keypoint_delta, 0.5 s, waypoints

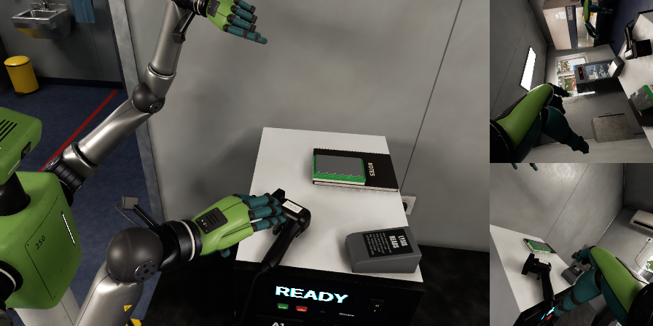R 4 493 466, 44 80 41, 70 -59 40, 96, tips 15 -12 123, 21 106 124, 4 106 125, -13 107 122, -28 104 102. L 31 295 871, 90 43 -3, -8 23 97, 72, tips 15 13 123, 15 -105 124, 6 -43 74, -10 -41 66, -22 -39 60. Camera 1961, 0 60 80, 100 0 0

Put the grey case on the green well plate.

R551540545586477407513491489 L500500500500499495499501503t500500500i500500501m500500500l500500500
